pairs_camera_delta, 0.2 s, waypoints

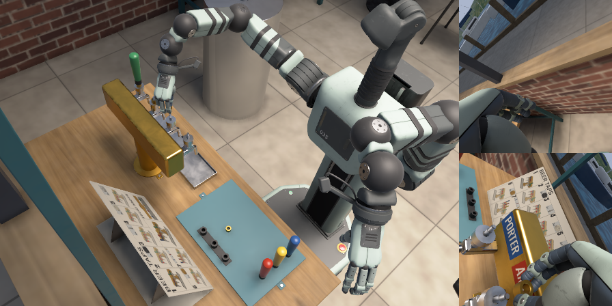R -198 -148 1225, -6 58 81, -25 78 -57, 12, tips 13 25 105, 20 51 106, 6 49 105, -8 35 50. L 224 211 722, -7 58 81, 8 -81 59, 81, tips 13 10 103, 18 -89 104, 3 -89 105, -11 -90 102. Base. Camera 1237, 7 -58 -81

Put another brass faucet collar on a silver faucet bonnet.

R: position x=-1 y=+7 z=+12 grip=-12 thumb thumb_x=+1 thumb_y=+6 thumb_z=-1 index index_x=-1 index_y=-4 index_z=-1 middle middle_x=+0 middle_y=-3 middle_z=-1 ring ring_x=+0 ring_y=+0 ring_z=+1 | L: position x=+0 y=+0 z=+0 rotation rx=-0.1 ry=+0.2 rz=+0.2 | base forward=+0 left=+0 turn_left=+0.0
